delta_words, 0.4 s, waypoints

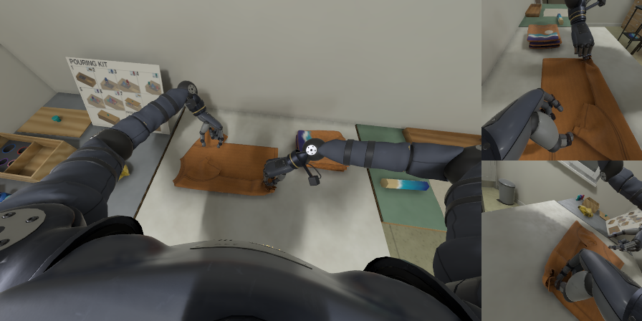R 119 610 243, -6 99 -15, -100 -6 1, 0, tips 16 41 123, 17 54 124, 7 45 63, -10 43 56, -22 42 51. L -126 565 405, -17 82 -55, -96 -26 -8, 29, tips 15 -16 124, 15 -77 125, 6 -44 74, -10 -40 66, -22 -39 59. Base. Head 8 60. Camera 639, 0 87 50, 100 0 0

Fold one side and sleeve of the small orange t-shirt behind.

R right 6 down 7 away 1t502526488i504475487r500500500l501499500 L open 1t500500500i500501500m500500499r500500500l501500499 B500500500 E501500
